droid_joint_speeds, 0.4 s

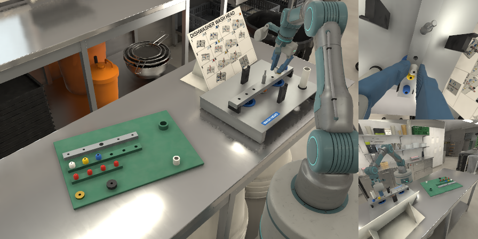R joints 26 47 73 6 55 41, 662 -284 149, 11 5 -99, 94 33 12, 20. Torso joints 278. Base. Camera -457 710 1041, 70 -32 -64, -42 -91 1

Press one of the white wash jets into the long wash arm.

[-0.01, -0.01, 0.03, 0.00, -0.02, 0.01, 1.00, 0.000, 0.000, 0.000, 0.000]
